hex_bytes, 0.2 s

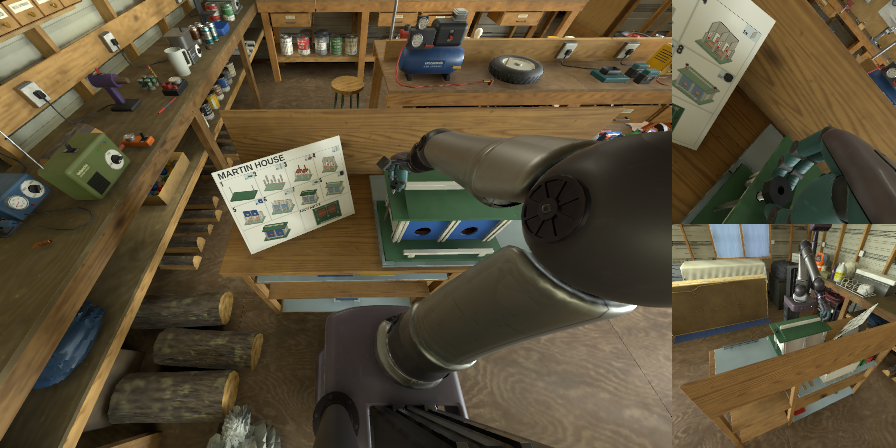R 185 499 485, 7 100 -1, -18 2 98, 20, tips 16 29 124, 23 66 125, 6 63 125, -11 43 56, -22 42 51. Base. Head 0 56. Camera 728, 0 83 56, 100 0 0

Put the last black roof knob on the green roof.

80B7FA847807802839F25800800800800800800800800800800800800800800800800800800800800
